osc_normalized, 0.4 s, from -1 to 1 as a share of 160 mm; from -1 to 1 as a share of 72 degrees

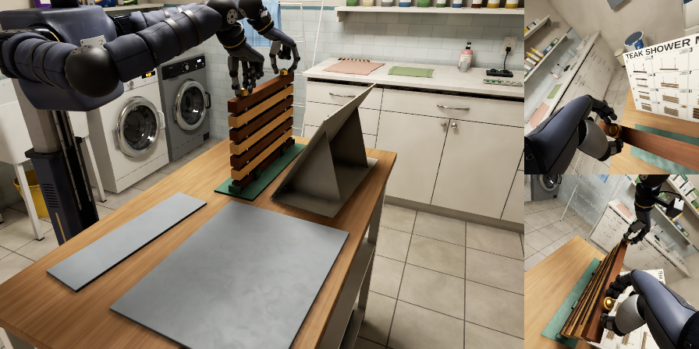R 565 -59 297, 0 -1 -100, 32 95 -1, 35, tips 15 22 124, 24 72 125, 6 71 125, -10 40 66, -22 40 59. L 644 210 297, 0 0 -100, -90 -43 0, 35, tips 15 -22 124, 24 -72 125, 6 -72 125, -10 -41 66, -21 -39 60. Base. Camera 788 -1030 550, -16 87 -46, 99 17 -1

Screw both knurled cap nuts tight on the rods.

[0.003, 0.002, -0.012, 0.007, 0.001, 0.336, 0.27, 0.000, 0.000, 0.000, 0.000, 0.000, 0.000, 0.000, 0.000, 0.000, 0.000, 0.000, 0.000, 0.000, 0.000, 0.000, -0.001, -0.005, -0.010, -0.006, -0.008, 0.343, 0.28, 0.000, 0.000, 0.000, 0.000, 0.000, 0.000, 0.000, 0.000, 0.000, 0.000, 0.000, 0.000, 0.000, 0.000, 0.000, 0.000, 0.000, 0.000]
